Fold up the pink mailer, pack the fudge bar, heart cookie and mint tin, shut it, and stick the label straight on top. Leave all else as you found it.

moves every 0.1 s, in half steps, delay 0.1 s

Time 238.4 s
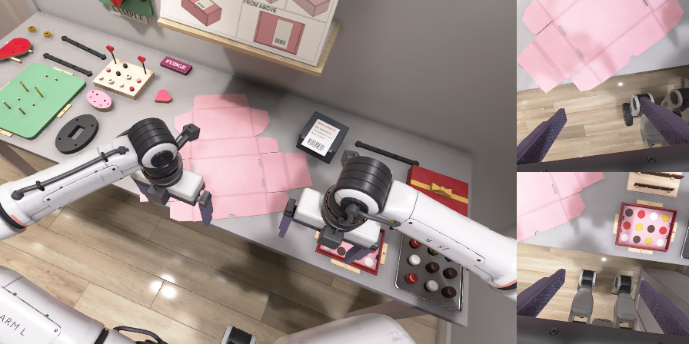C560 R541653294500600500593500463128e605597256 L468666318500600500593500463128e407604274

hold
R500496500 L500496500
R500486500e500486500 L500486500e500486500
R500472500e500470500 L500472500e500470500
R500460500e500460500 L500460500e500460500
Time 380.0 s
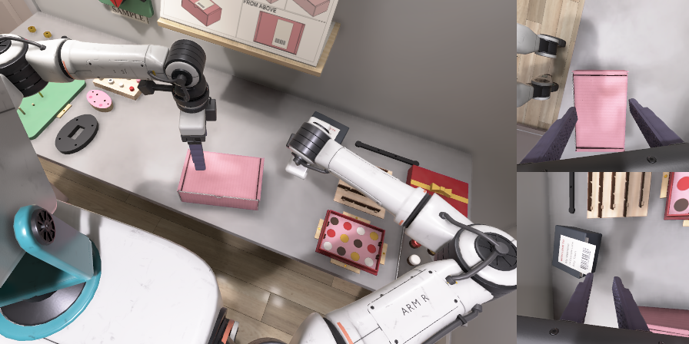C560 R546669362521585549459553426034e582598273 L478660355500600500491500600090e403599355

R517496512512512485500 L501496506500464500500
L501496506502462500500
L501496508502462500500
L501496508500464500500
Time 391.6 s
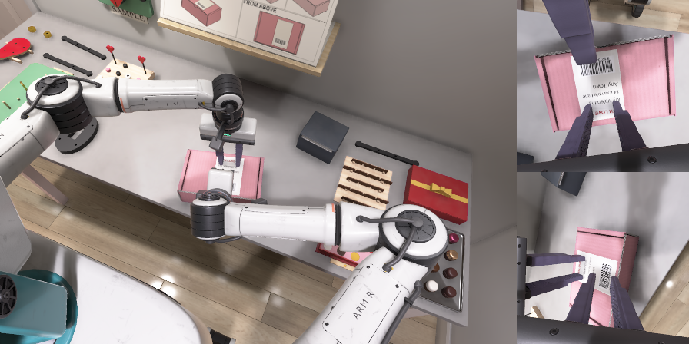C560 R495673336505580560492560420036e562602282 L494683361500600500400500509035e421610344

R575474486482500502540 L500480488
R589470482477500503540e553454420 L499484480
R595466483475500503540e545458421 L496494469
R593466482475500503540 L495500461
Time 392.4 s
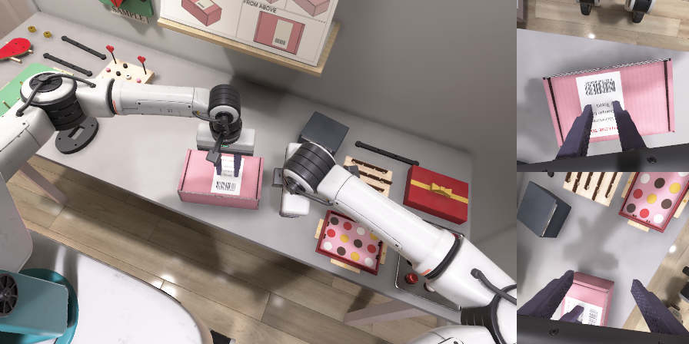C560 R531659329502595532491532406100e580590253 L494682352500600500400500510035e419609345

L498518498
L498510498
L499496496
L497484494
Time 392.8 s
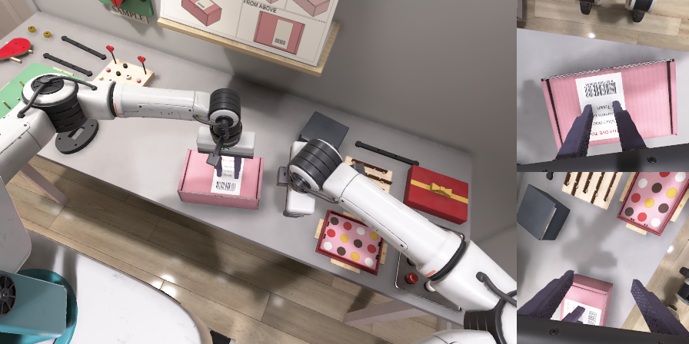C560 R531659329503595531491531405100e580590252 L494683351500600500400500510035e419610345

L498478488
L499484480
L498494467
L497500461
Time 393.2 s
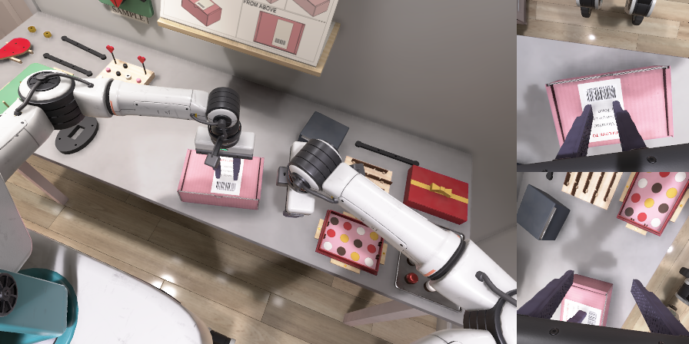C560 R531659329503595531491531405100e580590252 L493680348500600500400500510035e418608345

L496508469
L498514482
L499522492
L501526494
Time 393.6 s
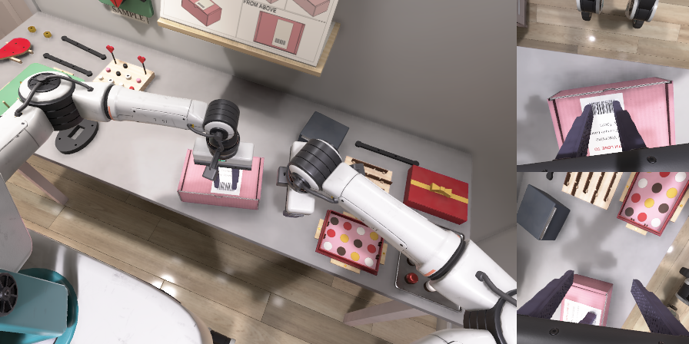C560 R531659329503595531491531405100e580590252 L493682342500600500400500509035e418609346

L500518498
L500512498
hold
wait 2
L494472499498500500540
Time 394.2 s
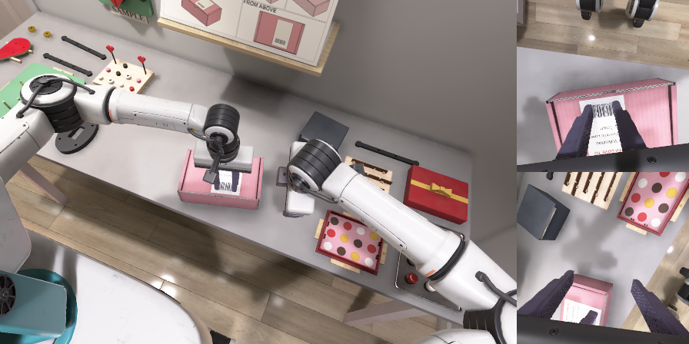C560 R531659329503595531491531405100e580590252 L493683342500600501400500509035e418610345

L486434500498500500540
L469414504498500500540
L451418504500500500540
L441424504500500500540
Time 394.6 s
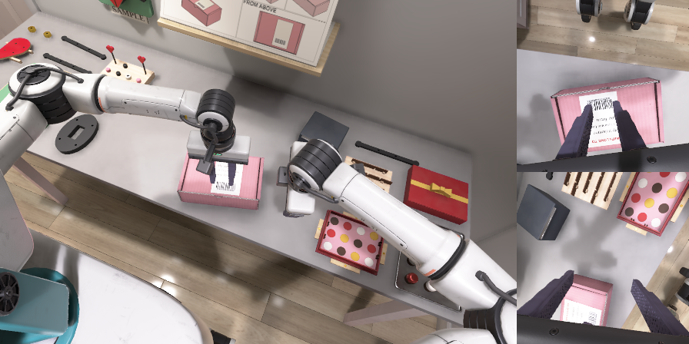C560 R532659329503595531491531405100e580590252 L489672342500600500400500510035e414605347

L439428504500500502540
L437430506498500502525
L441434504
L463460503
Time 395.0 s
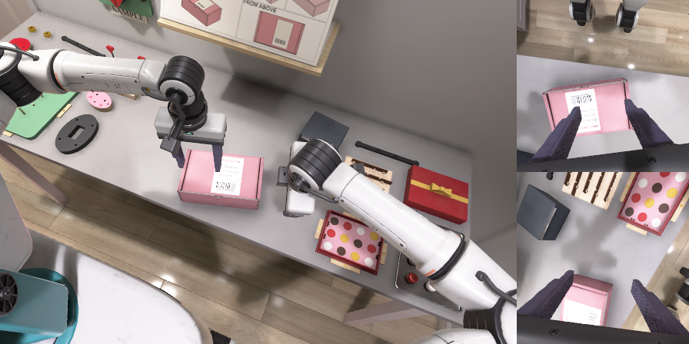C560 R532659329503595531491531405100e580590252 L476656343500600500400500510075e402597349

L488486500
hold
hold
R500500500
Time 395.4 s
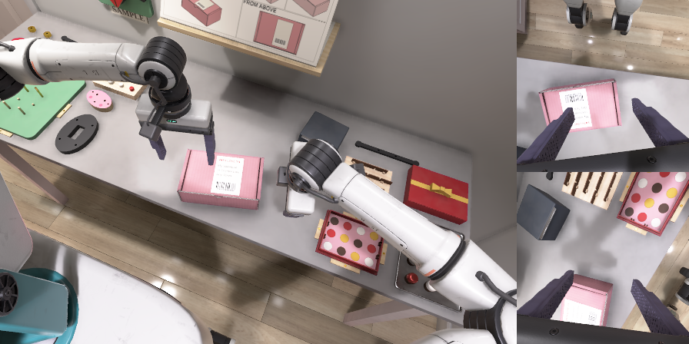C560 R532659329503595531491531405100e580590252 L472651343500600499400500510100e397595349

hold
hold
hold
hold
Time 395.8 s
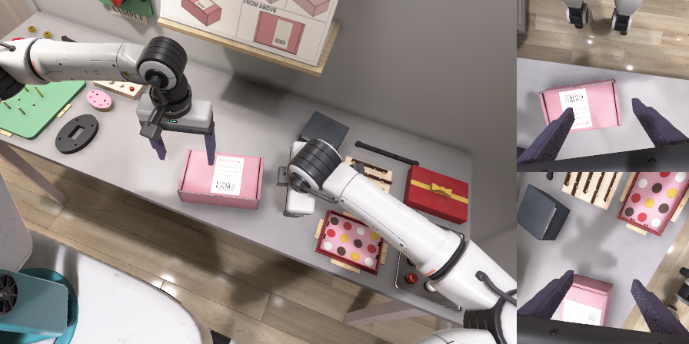C560 R532659329503595531491531405100e580590252 L472651343500600499400500510100e398595349

hold
hold
hold
hold
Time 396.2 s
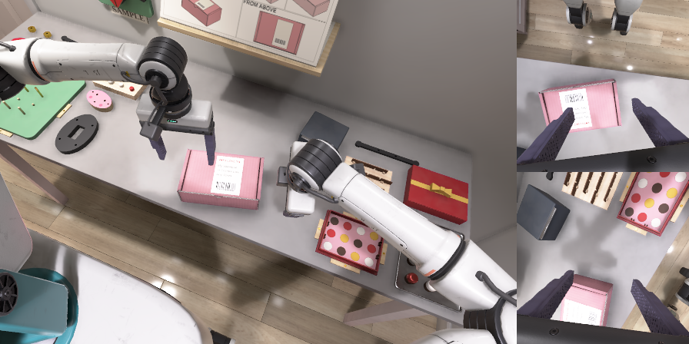C560 R532659329503595531491531405100e580590252 L472651343500600499400500510100e398595349

done
